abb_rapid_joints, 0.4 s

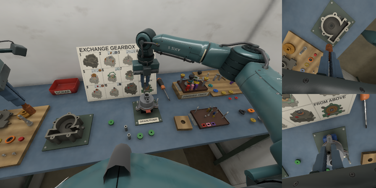R joints 89 23 -86 79 -91 94 55, 527 -94 1006, -1 0 -100, 1 -100 0, 12. L joints 107 71 -89 113 -78 103 -22, 391 328 1101, 1 0 -100, -91 -42 -1, 5. Torso joints 424. Base. Head -9 45. Camera 110 -12 1355, 70 -11 -70, -15 -99 0
T_ROB_R: MoveAbsJ [89.3,22.8,-86.2,78.6,-90.8,93.5,55.2], vmax, fine, tool0;
T_ROB_R: g_MoveTo 12.0;
T_ROB_L: MoveAbsJ [106.8,70.7,-88.5,112.8,-78.2,103.3,-21.5], vmax, fine, tool0;
T_ROB_L: g_MoveTo 4.6;
Set_torso [423.7];
Set_base [0.0,0.0,0.0];
Set_head [-8.5,44.7];

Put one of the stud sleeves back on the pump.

T_ROB_R: MoveAbsJ [88.4,23.0,-86.6,78.9,-91.5,92.6,55.2], vmax, fine, tool0;
T_ROB_R: g_MoveTo 0.0;
T_ROB_L: g_MoveTo 0.0;
Set_base [-0.1,0.0,0.0];
